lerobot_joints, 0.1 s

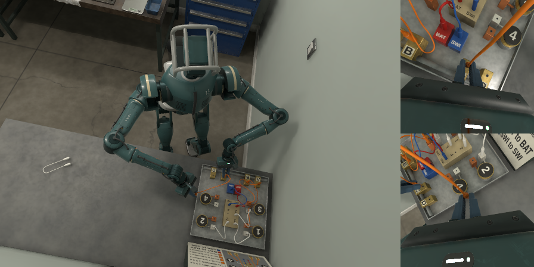R joints 99 37 -107 98 86 -44 16, 554 -71 944, 39 42 -82, 74 -67 0, 11. L joints 86 44 -107 120 43 -66 82, 477 138 859, 54 -8 -84, -14 -99 0, 11. Torso joints 364. Base. Camera 753 -244 2203, -37 20 -91, 22 97 12
{"right_j1.pos": 99.3, "right_j2.pos": 37.2, "right_j3.pos": -106.8, "right_j4.pos": 98.0, "right_j5.pos": 86.4, "right_j6.pos": -44.0, "right_j7.pos": 16.1, "right_grip.pos": 10, "left_j1.pos": 86.1, "left_j2.pos": 44.3, "left_j3.pos": -106.8, "left_j4.pos": 120.0, "left_j5.pos": 43.2, "left_j6.pos": -66.1, "left_j7.pos": 81.5, "left_grip.pos": 10, "t1.pos": 363.6, "forward.pos": 0.0, "left.pos": 0.0, "turn_left.pos": 0.0}

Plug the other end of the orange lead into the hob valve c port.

{"right_j1.pos": 99.3, "right_j2.pos": 37.2, "right_j3.pos": -106.8, "right_j4.pos": 98.0, "right_j5.pos": 86.4, "right_j6.pos": -44.0, "right_j7.pos": 16.1, "right_grip.pos": 0, "left_j1.pos": 85.9, "left_j2.pos": 44.2, "left_j3.pos": -106.8, "left_j4.pos": 119.9, "left_j5.pos": 43.0, "left_j6.pos": -66.0, "left_j7.pos": 81.6, "left_grip.pos": 0, "t1.pos": 363.6, "forward.pos": -0.1, "left.pos": -0.1, "turn_left.pos": 0.0}
